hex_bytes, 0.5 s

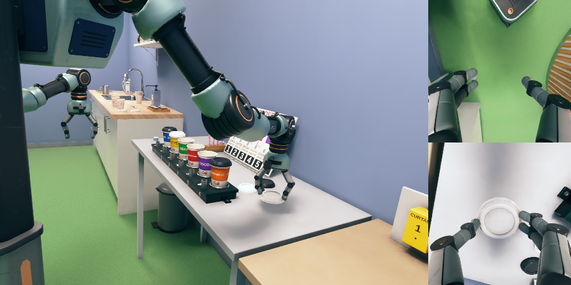R 228 388 900, 0 100 0, -85 0 53, 65, tips 0 -42 146, 12 40 147, -12 41 147. L -537 297 1157, -1 100 0, -89 -1 -46, 76, tips 0 48 145, 12 -46 147, -12 -46 146. Base. Camera 459, 2 24 97, 100 -7 0

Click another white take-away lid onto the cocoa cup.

758A7138C80080080098F80080080080080080080080080080080080080080080064A800800800800800800800800800800800800
